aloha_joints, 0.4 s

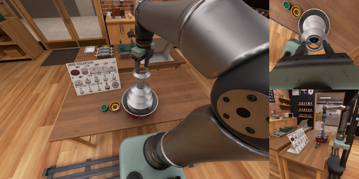R joints -15 -7 -8 103 -1 84 -31, 391 36 411, 0 0 -100, 61 -79 0, 61. Torso joints 444. Base. Camera 8 138 711, 63 -10 -77, -16 -99 0
[-0.263, -0.123, -0.143, 1.803, -0.020, 1.464, -0.534, 0.55, 0.444, 0.000, 0.000, 0.000]

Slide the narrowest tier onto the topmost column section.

[-0.262, -0.118, -0.139, 1.889, -0.026, 1.376, -0.529, 0.46, 0.444, 0.000, 0.000, 0.000]
